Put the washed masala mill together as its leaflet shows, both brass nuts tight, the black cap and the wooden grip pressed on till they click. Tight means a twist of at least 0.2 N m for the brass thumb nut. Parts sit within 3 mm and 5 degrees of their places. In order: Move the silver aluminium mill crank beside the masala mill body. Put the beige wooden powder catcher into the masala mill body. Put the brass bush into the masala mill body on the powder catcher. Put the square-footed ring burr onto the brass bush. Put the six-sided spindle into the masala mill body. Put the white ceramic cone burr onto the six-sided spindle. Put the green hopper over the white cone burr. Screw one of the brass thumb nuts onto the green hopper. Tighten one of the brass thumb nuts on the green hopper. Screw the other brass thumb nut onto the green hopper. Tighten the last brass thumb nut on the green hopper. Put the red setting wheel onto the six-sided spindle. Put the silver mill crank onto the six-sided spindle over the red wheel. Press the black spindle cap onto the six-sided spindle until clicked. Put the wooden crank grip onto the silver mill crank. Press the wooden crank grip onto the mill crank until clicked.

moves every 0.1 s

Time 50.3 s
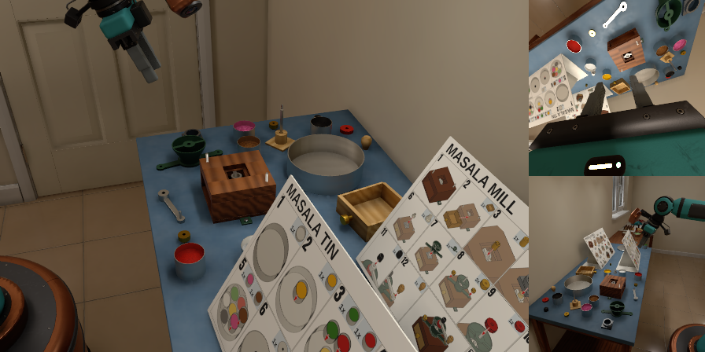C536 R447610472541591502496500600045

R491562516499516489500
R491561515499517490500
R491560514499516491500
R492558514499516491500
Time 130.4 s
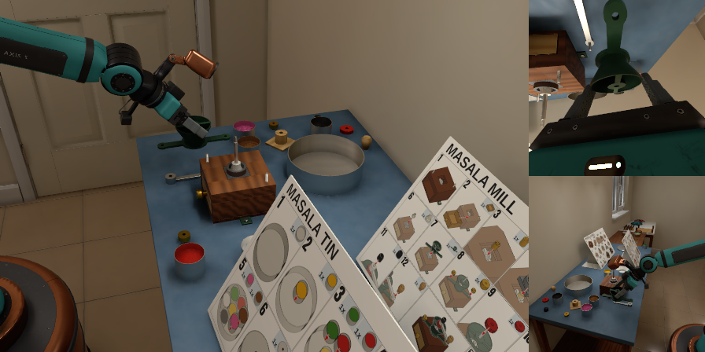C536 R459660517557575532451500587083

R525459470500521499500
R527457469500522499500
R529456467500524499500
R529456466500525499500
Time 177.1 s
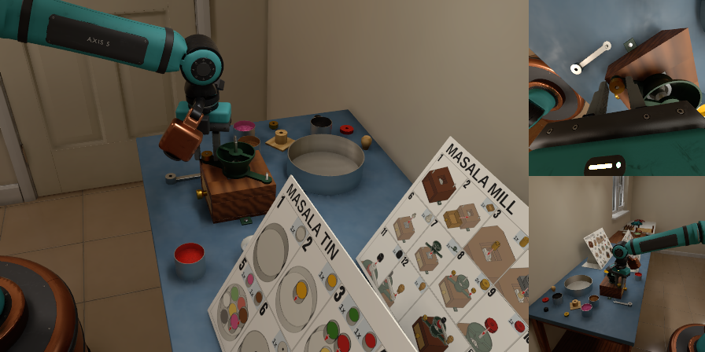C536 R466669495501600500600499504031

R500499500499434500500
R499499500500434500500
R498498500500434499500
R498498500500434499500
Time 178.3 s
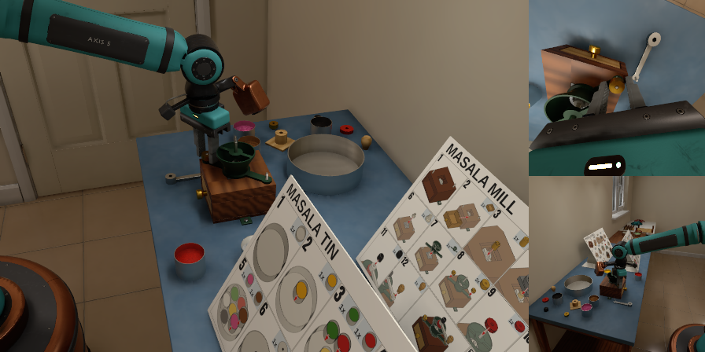C536 R466669495501600500422501563031

R499499500500478500500
hold
R499499500
hold
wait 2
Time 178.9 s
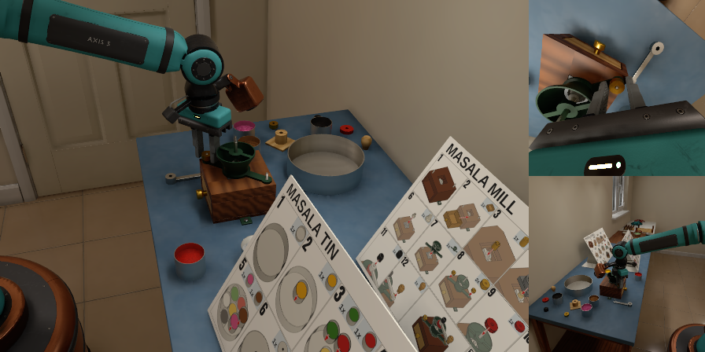C536 R466669495501600500416500554031

R499499500500523500469
R499499500500545500500
R499499500500562500500
R499499500500561500500
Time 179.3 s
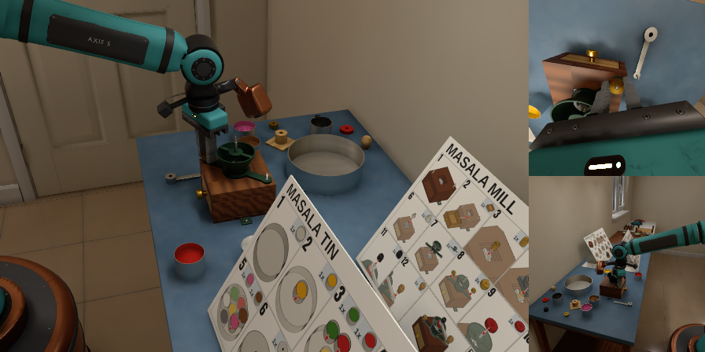C536 R466669495500600500445500584023

R499499500500543500500
R499499500500522500500
hold
hold
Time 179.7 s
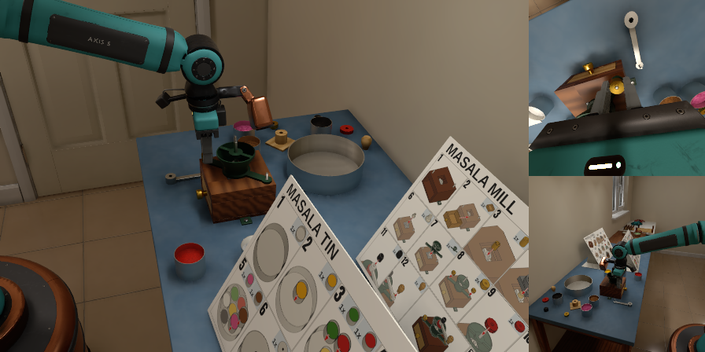C536 R466669495500600500481500598023

hold
R499499500500511500500
R499499500501523500500
R499499500501532500500
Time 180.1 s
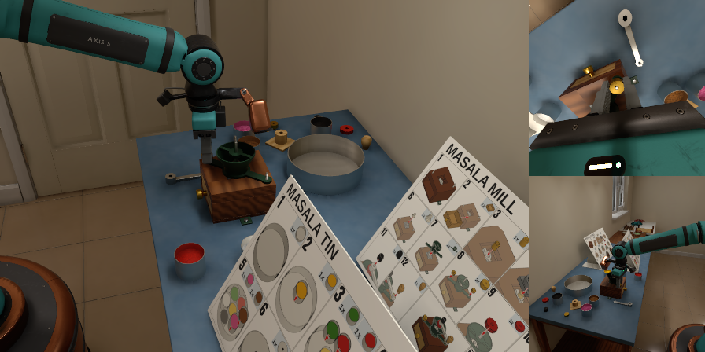C536 R466669495500600500497500600023

R499499500501533500500
R499498500500533500500
R499498500500533500500
R499498500500533500500
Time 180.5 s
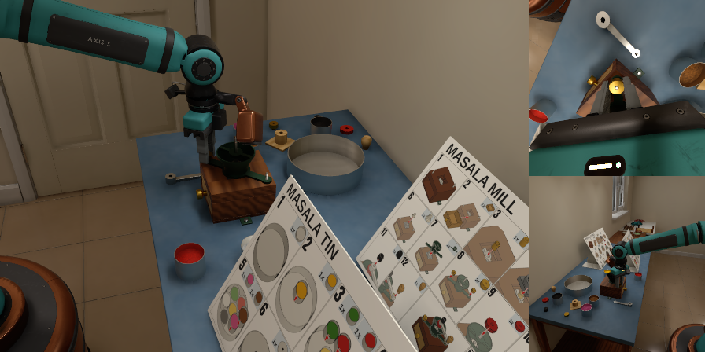C536 R466669495500600500538500593023

R499498500500533500500
R499498500500533500500
R499498500500533500500
R499498500500533500500
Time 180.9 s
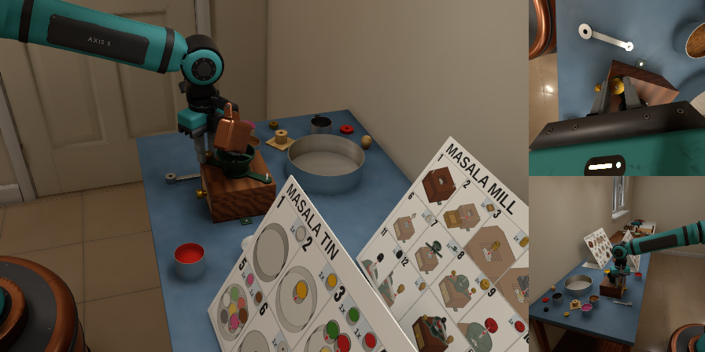C536 R466669495500600500572500570023

R499498500500533500500
R499498500500533499500
R499498500501533499500
R499498500501533500500
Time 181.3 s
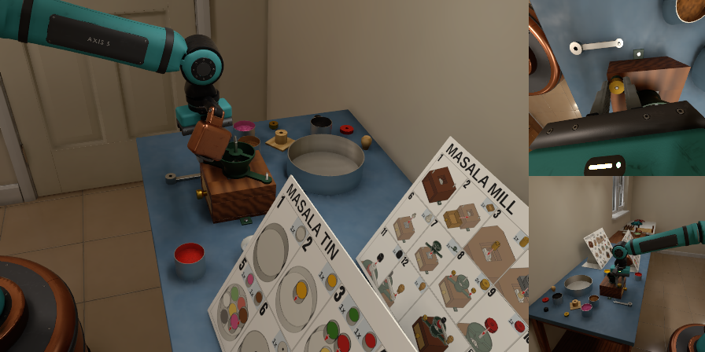C536 R466669495501600500593499536023

R499498500501532500500
R499499500500492500500
hold
hold
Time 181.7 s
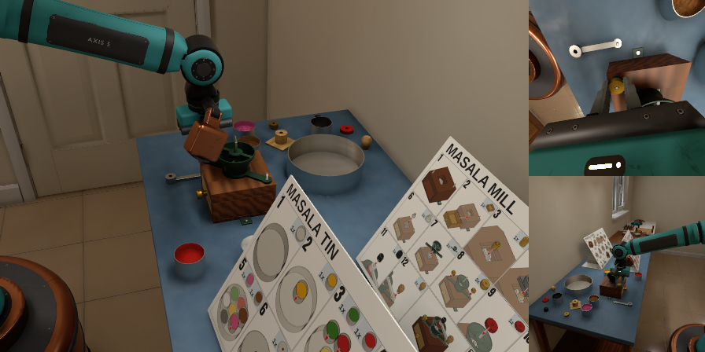C536 R466669495500600500593500536023

hold
hold
R499499500500505499500
R499499500500510500500
R499499500500515500500
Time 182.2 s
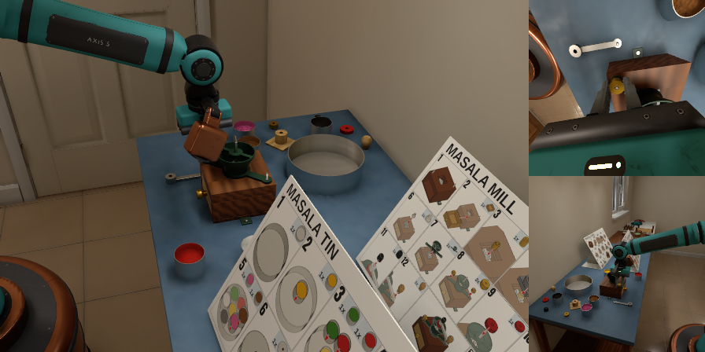C536 R466669495501600500594499533023

R499499500500517500500
R499499500500517500500
R499499500500516500500
R499499500500512500500
